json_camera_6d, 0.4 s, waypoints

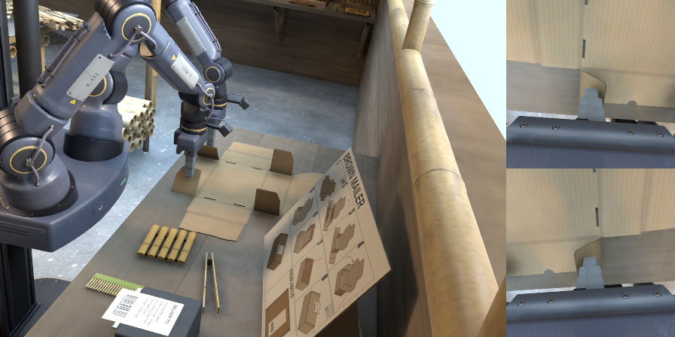R -167 10 1329, -14 88 45, -21 42 -88, 0. L -127 -73 1499, -13 88 45, -21 42 -88, 0. Base. Camera 691, 13 -88 -45
{"right": {"position": [-0.167, 0.010, 1.329], "rotation": [0.969, 0.214, -0.125, -0.207, 0.422, -0.883], "gripper": 0.000}, "left": {"position": [-0.127, -0.073, 1.499], "rotation": [0.968, 0.214, -0.129, -0.211, 0.423, -0.881], "gripper": 0.000}, "base": [0.000, 0.000, 0.000]}

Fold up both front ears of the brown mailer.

{"right": {"position": [-0.168, 0.030, 1.356], "rotation": [0.969, 0.213, -0.126, -0.208, 0.424, -0.881], "gripper": 0.000}, "left": {"position": [-0.134, -0.039, 1.500], "rotation": [0.968, 0.214, -0.129, -0.211, 0.420, -0.882], "gripper": 0.000}, "base": [0.000, 0.000, 0.000]}
